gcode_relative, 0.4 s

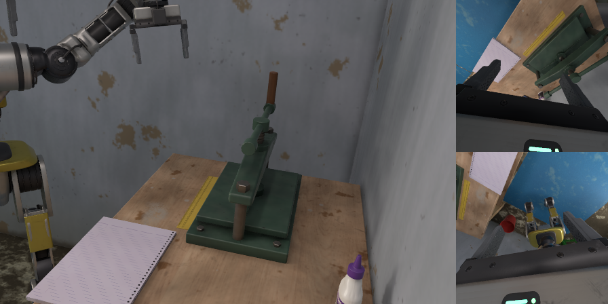R 340 30 481, 0 0 -100, 0 -100 0, 110. L 293 431 407, 18 8 -98, 25 96 13, 110. Camera 1293 -4 624, -77 50 -40, 52 85 8

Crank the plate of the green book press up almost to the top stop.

T2 G91 G1 X12.5 Y69.6 Z-7.8 A13.1 B-4.1 C-17.7 S110.0
